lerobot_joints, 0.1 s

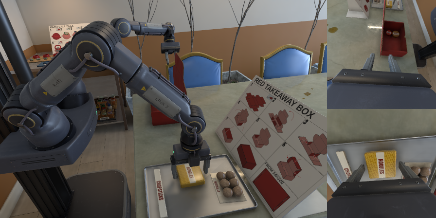R joints 6 52 -15 78 -10 46 -100, 549 -332 29, 0 0 -100, 100 2 0, 101. L joints 19 59 -17 32 -143 -103 65, 609 322 212, -3 -72 -69, -100 2 2, 40. Torso joints 495. Base. Camera 421 -770 571, 9 85 -52, 99 -14 -5
{"right_j1.pos": 6.2, "right_j2.pos": 52.2, "right_j3.pos": -15.5, "right_j4.pos": 77.8, "right_j5.pos": -9.6, "right_j6.pos": 46.2, "right_j7.pos": -100.0, "right_grip.pos": 92, "left_j1.pos": 18.6, "left_j2.pos": 59.1, "left_j3.pos": -16.7, "left_j4.pos": 31.9, "left_j5.pos": -142.8, "left_j6.pos": -103.0, "left_j7.pos": 64.6, "left_grip.pos": 37, "t1.pos": 494.6, "forward.pos": 0.0, "left.pos": 0.0, "turn_left.pos": 0.0}

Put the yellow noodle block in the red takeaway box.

{"right_j1.pos": 6.4, "right_j2.pos": 52.4, "right_j3.pos": -15.5, "right_j4.pos": 78.4, "right_j5.pos": -9.5, "right_j6.pos": 44.8, "right_j7.pos": -99.7, "right_grip.pos": 92, "left_j1.pos": 18.6, "left_j2.pos": 59.1, "left_j3.pos": -16.7, "left_j4.pos": 31.9, "left_j5.pos": -142.8, "left_j6.pos": -103.0, "left_j7.pos": 64.6, "left_grip.pos": 37, "t1.pos": 494.7, "forward.pos": 0.0, "left.pos": 0.0, "turn_left.pos": 0.0}
